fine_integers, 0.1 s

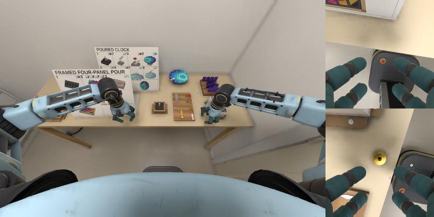R 429 -267 64, 0 0 -100, -97 -25 0, 32, tips 19 -24 131, 19 24 131, -19 24 131, -19 -24 131. L 401 200 121, 0 -1 -100, 16 -99 1, 32, tips 18 24 131, 19 -24 131, -19 -24 131, -19 24 131. Base. Head 0 57. Camera 123 0 646, 54 0 -84, 0 -100 0
42862,-26663,6426,-24784,19271,-32,3201,1850,-2383,13084,1857,2438,13065,-1857,2372,13111,-1857,-2421,13097,40130,20023,12102,31240,2466,-14,3173,1843,2425,13145,1857,-2368,13140,-1857,-2395,13136,-1857,2416,13093,0,0,0,15,10009

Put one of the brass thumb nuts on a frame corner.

42858,-26676,5368,-24781,19274,-29,3198,1850,-2387,13081,1857,2443,13059,-1857,2382,13105,-1857,-2432,13091,40130,20022,12098,31238,2464,-19,3177,1843,2431,13141,1857,-2379,13134,-1857,-2406,13130,-1857,2427,13087,-4,-2,0,41,9998
